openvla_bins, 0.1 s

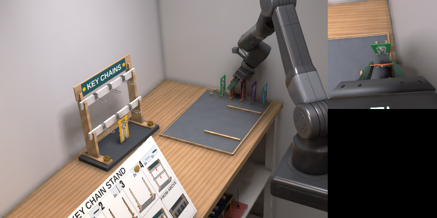R 312 -111 2161, -41 59 69, 51 -48 71, 51. Base. Camera 1107, -8 -86 -51

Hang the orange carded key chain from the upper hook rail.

128 125 126 128 128 128 96 128 128 128
